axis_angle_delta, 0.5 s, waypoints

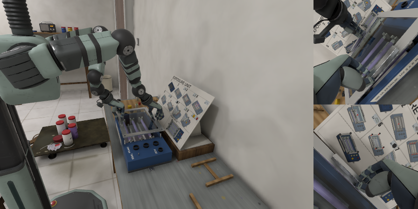R 570 -70 926, 1 0 -100, 99 -14 1, 7, tips 13 25 104, 19 44 105, 2 47 106, -10 46 101. L 386 12 923, 1 0 -100, -99 13 -1, 1, tips 13 -29 104, 14 -47 105, 5 -37 54, -8 -36 47. Base. Camera 182 -785 1376, 44 80 -42, 88 -47 4

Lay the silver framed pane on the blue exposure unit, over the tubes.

right position: -0.2 0.5 -1.1; rotation: 0.97 -0.16 0.20 3.2; gripper: 0.0; thumb: 0.4 2.9 -1.4; index: -0.3 -1.6 -0.9; middle: 0.2 -1.3 -0.8; ring: 0.0 -0.1 -0.1
left position: -0.3 0.3 -0.7; rotation: 0.98 -0.14 0.16 3.0; gripper: 0.0; thumb: 0.5 -2.9 -1.5; index: 0.6 2.8 -1.6; middle: 0.0 0.0 0.0; ring: 0.0 0.0 0.0
base: 0.0 0.0 0.0
